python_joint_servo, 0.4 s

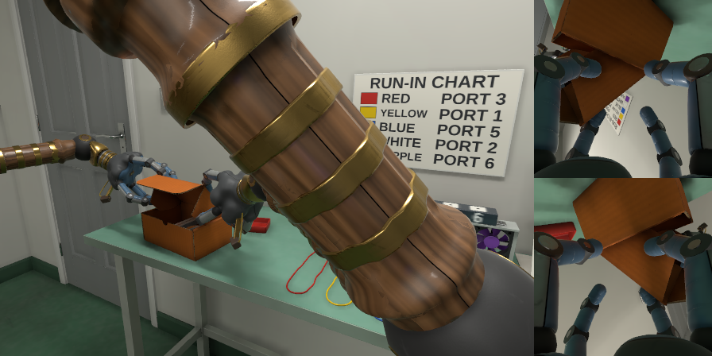R joints 73 45 -113 117 56 -32 -40, 616 3 130, 45 77 -44, -14 55 82, 81, tips 0 -49 179, 50 0 179, -1 52 179, -50 0 179. L joints 83 46 -93 96 106 -64 -98, 646 239 131, 26 -87 -43, 27 49 -83, 82, tips 0 51 179, 51 0 179, 0 -52 179, -51 0 179. Torso joints 406. Base. Camera -36 -491 416, 85 46 -25, 47 -88 0
right.servo_j([1.279, 0.782, -1.965, 2.039, 0.971, -0.556, -0.700])
right.gripper.move(0.081)
right.move_thumb(0.000, -0.049, 0.179)
right.move_index(0.050, 0.000, 0.179)
right.move_middle(-0.001, 0.052, 0.179)
right.move_ring(-0.050, 0.000, 0.179)
left.servo_j([1.443, 0.795, -1.624, 1.675, 1.846, -1.114, -1.703])
left.gripper.move(0.082)
left.move_thumb(0.000, 0.051, 0.179)
left.move_index(0.051, 0.000, 0.179)
left.move_middle(0.000, -0.052, 0.179)
left.move_ring(-0.051, 0.000, 0.179)
torso.move(0.406)
base.move(0.000, 0.000, 0.000)

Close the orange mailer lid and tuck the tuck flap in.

right.servo_j([1.309, 0.834, -1.914, 2.112, 0.964, -0.693, -0.582])
right.gripper.move(0.063)
right.move_thumb(0.000, -0.044, 0.178)
right.move_index(0.043, 0.000, 0.177)
right.move_middle(0.000, 0.043, 0.177)
right.move_ring(-0.043, 0.000, 0.177)
left.servo_j([1.447, 0.794, -1.619, 1.668, 1.849, -1.122, -1.719])
left.gripper.move(0.081)
left.move_index(0.052, -0.001, 0.179)
left.move_middle(0.001, -0.050, 0.179)
